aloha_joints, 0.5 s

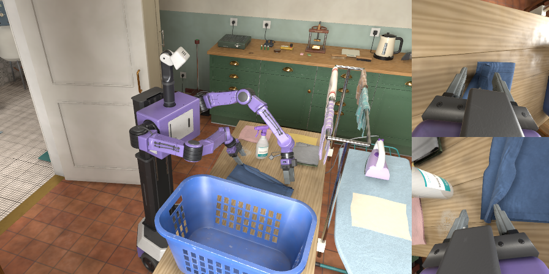R joints 88 -11 77 92 -101 -74 120, 381 237 848, 37 36 -85, 30 -92 -26, 60. L joints 115 15 15 65 16 -36 -1, 700 219 851, 38 -33 -87, 4 -93 37, 60. Torso joints 702. Base. Camera 1247 -1194 2032, -53 67 -53, 79 62 -1
[2.005, 0.261, 0.253, 1.133, 0.285, -0.630, -0.010, 0.64, 1.541, -0.194, 1.337, 1.599, -1.769, -1.298, 2.093, 0.64, 0.702, 0.000, 0.000, 0.000]

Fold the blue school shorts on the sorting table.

[2.039, 0.237, 0.220, 1.157, 0.285, -0.637, 0.041, 0.64, 1.554, -0.173, 1.350, 1.630, -1.766, -1.291, 2.095, 0.64, 0.702, 0.000, 0.000, 0.000]
